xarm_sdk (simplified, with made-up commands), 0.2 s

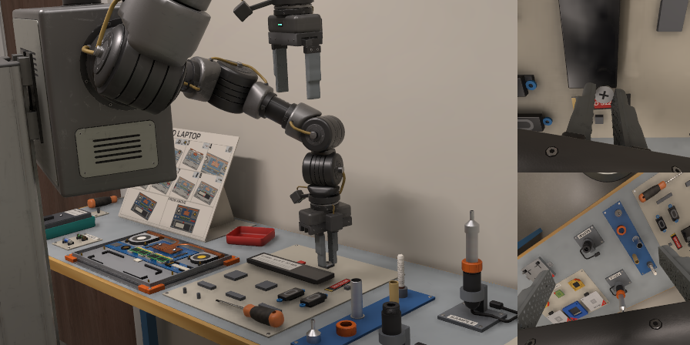R 369 -113 1291, 0 0 -100, 0 100 0, 110. L 567 196 859, 1 1 -100, 99 12 1, 18. Base. Camera -190 -1300 1457, 37 90 -23, 92 -39 -6
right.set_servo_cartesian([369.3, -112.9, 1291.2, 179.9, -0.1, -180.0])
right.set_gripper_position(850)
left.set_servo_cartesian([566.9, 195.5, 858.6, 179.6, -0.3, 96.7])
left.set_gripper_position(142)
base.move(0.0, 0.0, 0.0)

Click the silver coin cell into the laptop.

right.set_servo_cartesian([369.1, -113.7, 1291.3, 179.9, 0.0, -180.0])
left.set_servo_cartesian([531.9, 241.6, 858.4, 180.1, -0.2, 97.7])
left.set_gripper_position(0)
